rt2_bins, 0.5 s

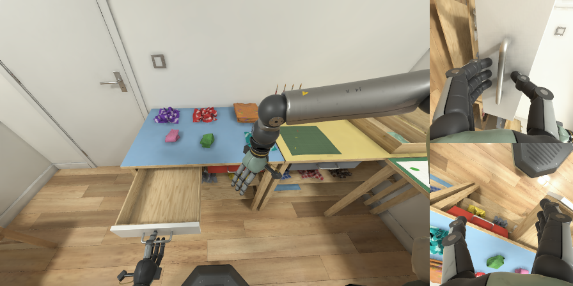R 451 -154 925, 0 0 -100, -59 81 0, 126, tips 0 -75 145, 23 74 147, 0 74 147, -23 74 147. L 303 243 701, 97 0 -23, 23 2 97, 34, tips 0 26 145, 23 -25 146, 0 -25 147, -23 -25 146. Base. Camera 135 -2 1413, 73 -2 -69, -3 -100 0

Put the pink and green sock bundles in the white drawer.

0 128 128 128 128 128 128 0 128 128 128 128 128 128 128 128 128 128 128 128 114 128 130 128 128 128 183 128 130 128 128 128 128 128 128 128 128 127 128 128 128 128
